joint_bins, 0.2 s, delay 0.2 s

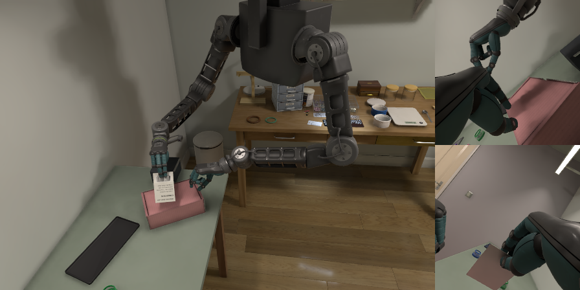R joints 12 24 -30 86 109 -33 -86, 551 -42 209, 38 60 -71, 37 60 71, 0, tips 15 41 123, 23 53 125, 6 53 124, -10 43 56. L joints 3 28 -54 103 -41 -29 57, 450 14 126, 52 -14 -84, -68 53 -51, 9, tips 15 -30 125, 16 -64 125, 6 -44 74, -10 -40 66. Torso joints 603. Base. Camera 876 829 925, -46 -69 -55, -80 60 -7

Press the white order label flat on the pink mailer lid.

132 129 131 124 130 107 126 0 128 128 128 128 128 128 128 128 128 128 128 128 128 128 128 128 128 128 128 23 128 128 128 128 128 128 128 128 128 128 128 128 128 128 128 128
